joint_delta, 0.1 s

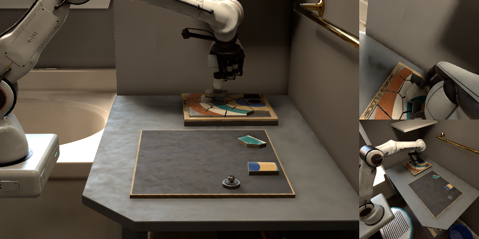R joints -12 33 76 18 75 -108, 670 264 60, 0 -1 -100, 11 99 0, 22, tips 24 38 155, 24 97 157, 9 64 89, -14 60 80, -31 60 72. Torso joints 381. Base. Camera 520 -1418 535, 2 95 -32, 100 -2 0

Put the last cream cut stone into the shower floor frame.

R460592361454622404485t501513495i502486495m500500500r500500500l501500500 B500500500
